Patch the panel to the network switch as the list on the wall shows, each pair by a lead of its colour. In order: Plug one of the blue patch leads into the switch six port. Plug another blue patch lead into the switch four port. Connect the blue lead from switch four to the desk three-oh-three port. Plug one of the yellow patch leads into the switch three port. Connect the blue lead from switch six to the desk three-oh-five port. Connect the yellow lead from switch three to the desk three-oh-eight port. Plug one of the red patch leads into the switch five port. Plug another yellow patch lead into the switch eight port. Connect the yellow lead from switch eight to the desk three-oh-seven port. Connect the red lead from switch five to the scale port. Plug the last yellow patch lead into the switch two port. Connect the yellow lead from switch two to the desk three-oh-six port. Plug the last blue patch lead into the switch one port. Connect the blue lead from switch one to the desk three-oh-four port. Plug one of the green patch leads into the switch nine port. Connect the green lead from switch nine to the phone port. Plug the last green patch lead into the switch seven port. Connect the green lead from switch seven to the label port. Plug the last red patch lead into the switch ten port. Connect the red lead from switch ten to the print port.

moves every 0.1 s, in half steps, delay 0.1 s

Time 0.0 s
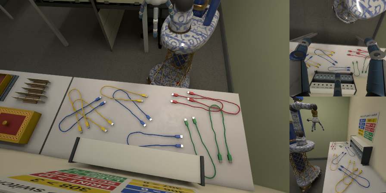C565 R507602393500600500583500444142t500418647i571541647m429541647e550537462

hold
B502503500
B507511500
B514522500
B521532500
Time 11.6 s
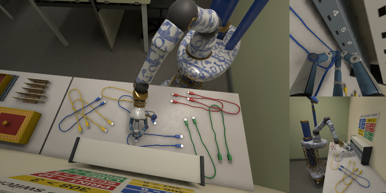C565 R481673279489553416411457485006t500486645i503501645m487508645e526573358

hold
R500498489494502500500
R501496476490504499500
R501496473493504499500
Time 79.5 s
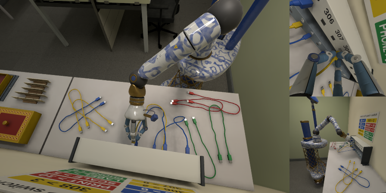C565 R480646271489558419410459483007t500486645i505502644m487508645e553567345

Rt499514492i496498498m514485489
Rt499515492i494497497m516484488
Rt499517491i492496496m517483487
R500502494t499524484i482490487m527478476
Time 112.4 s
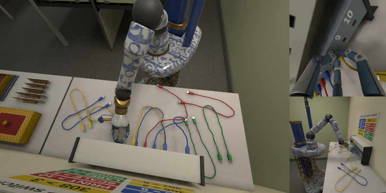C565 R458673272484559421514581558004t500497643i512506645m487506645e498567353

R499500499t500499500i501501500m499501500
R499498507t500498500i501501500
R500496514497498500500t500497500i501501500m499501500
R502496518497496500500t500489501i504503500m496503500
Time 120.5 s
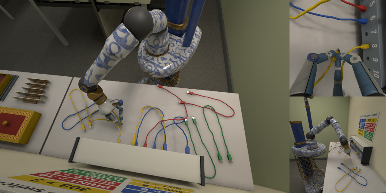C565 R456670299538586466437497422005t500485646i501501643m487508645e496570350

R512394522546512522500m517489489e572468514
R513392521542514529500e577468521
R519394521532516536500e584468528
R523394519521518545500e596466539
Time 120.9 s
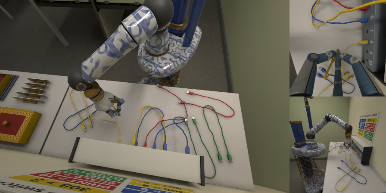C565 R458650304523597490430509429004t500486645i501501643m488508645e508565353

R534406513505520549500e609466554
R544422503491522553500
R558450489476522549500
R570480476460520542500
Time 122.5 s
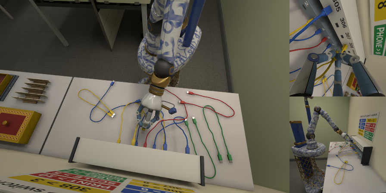C565 R492642283469561427416446491004t500486645i501501643m488508645e522544383

R499522469481492482500
R497516480490494487500
R497508492
R500502497499498499500t500508496i492495495m512493494
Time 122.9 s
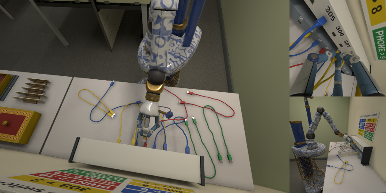C565 R492646275479552417410456495004t500486645i501501643m488508645e513547375

hold
R499502501
Rt500509496
R499500499496500502500
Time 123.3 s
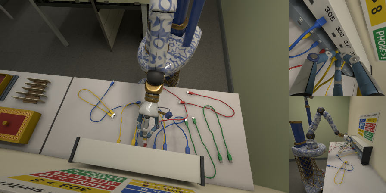C565 R492646275480552417410456494004t500485645i501501644m487508646e512548374

R497500492490500502500
R497500486489500500500
R497500486490498499500
R497498486493498502500
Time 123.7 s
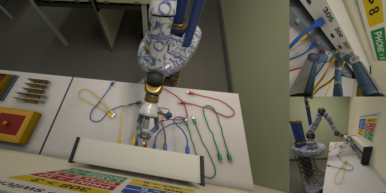C565 R492646273480547414410456497004t500485646i501500644m488508646e512549372

R495500485
R498500487
hold
Rt500510495i491495493m513491492
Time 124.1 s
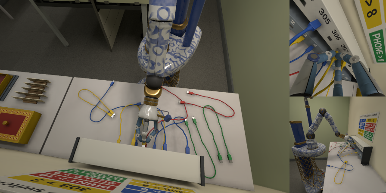C565 R491646270480544412411455497004t500485646i501500644m488508646e511551369

Rt500509496i492495494m512492493
Rt500511495i490494493m514491492
Rt500509496i492495495m512492493
R500500497t500511494i490494492m514491491
R500500494t500518490i482490485m522486484
R498502490t500523486i477487478m528483478
R497504489t500525484i475485475m530481475
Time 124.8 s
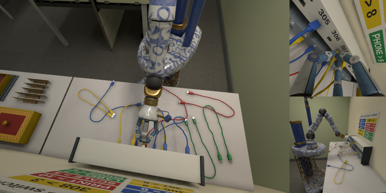C565 R491646269480544412411455497003t500486645i500500643m488508645e511551369

R497506486t500526483i474484473m531481473
R497508483
R495510482t500525484i474485474
R495508485
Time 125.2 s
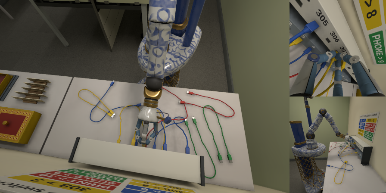C565 R491646267480544412411455497003t500486645i500500643m488508645e511552368

R498506487
hold
R497508489
hold
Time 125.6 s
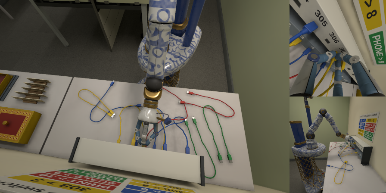C565 R491646267480544412411455497003t500486645i500500643m488508645e511552368

hold
R497506494t500513493i485491488m518489489
R500502500t500499500i499500500m501500500
R500502500i501500500m499500500
R500502500501500499500t500499500i501501500m499500500
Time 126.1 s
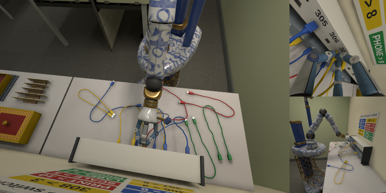C565 R491646267480544412411455497005t500484645i500500643m487509646e511551368

R500500506507498498500t500499500i502501500m499500500
R502498513513494495500t500498500i502501500m498501500
R502498518515492495500t500497499i502501499m497501499
R500496517514492497500t500498499i502501499
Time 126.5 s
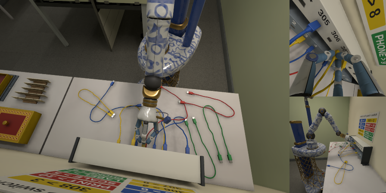C565 R491646270485551416410458491010t500482645i503502643m485510646e509549372

R499498510t500499500i507504501m499500500
R500498503t500500501i511507503
Ri511506503m499500501
Rt500500501i508504502
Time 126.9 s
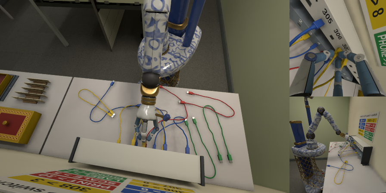C565 R492646271487554417410459488017t500481645i511506645m484510646e508548374

R500498503i505502501
R502486516503500500500t500499501
R503472528504498501500i501501501
R505460538511490503500
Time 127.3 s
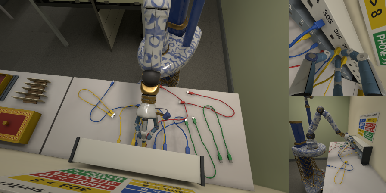C565 R492643275487555418410458486023t500480647i517509646m484510646e508546378

R506458539520482505500
R505468535521482507500
R506482525517484505500
R505490518514484505500
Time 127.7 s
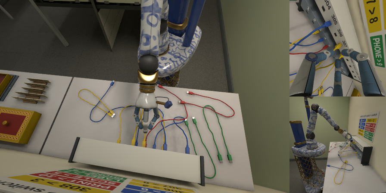C565 R494637282494565424414458471023t500480647i517510647m483510646e506541388

R502490518514486505500
R503488520517486505500
R508490521519484507500
R513494535526474511500
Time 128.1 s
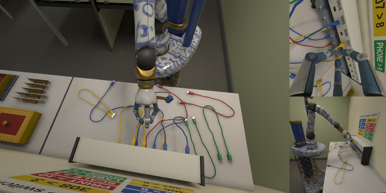C565 R495634287499574433421458455023t500480647i517510647m483510646e495541396

R525502552537462513500
R531508557540456513500
R534514557541454515500
R535520559543454516500
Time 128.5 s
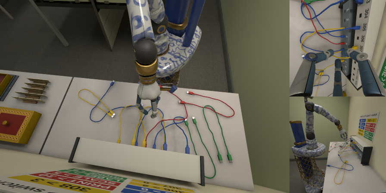C565 R500635298506589454441466427023t500480647i517510647m483510646e487542399

R537526560543454516500
R535528559540454516500
R537532560540452516500
R537538560540452516500
